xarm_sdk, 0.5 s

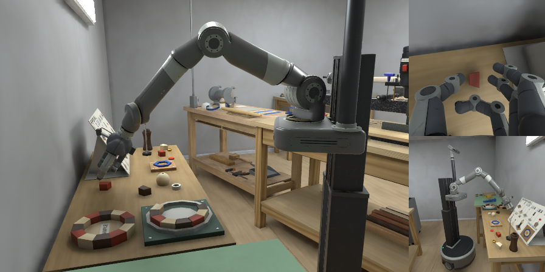R 824 142 960, 55 5 -84, 21 -97 8, 50, tips 0 -38 176, 30 43 178, 0 35 178, -30 -27 130. Base. Camera 156 1220 1366, 22 -95 -22, -97 -22 -2
arm.set_servo_cartesian([824.4, 141.7, 959.6, 174.3, -32.9, 15.1])
arm.set_gripper_position(280)
arm.move_thumb(0.0, -38.5, 176.0)
arm.move_index(30.3, 42.6, 178.1)
arm.move_middle(0.0, 35.0, 178.4)
arm.move_ring(-30.3, -26.5, 129.7)
base.move(0.0, 0.0, 0.0)

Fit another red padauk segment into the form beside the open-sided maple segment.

arm.set_servo_cartesian([823.7, 142.5, 950.3, 174.3, -33.0, 15.6])
arm.set_gripper_position(278)
arm.move_thumb(0.0, -37.6, 175.9)
arm.move_index(30.3, 43.2, 178.0)
arm.move_middle(0.0, 34.8, 178.4)
arm.move_ring(-30.3, -26.3, 122.2)
base.move(-0.1, 0.0, 0.0)
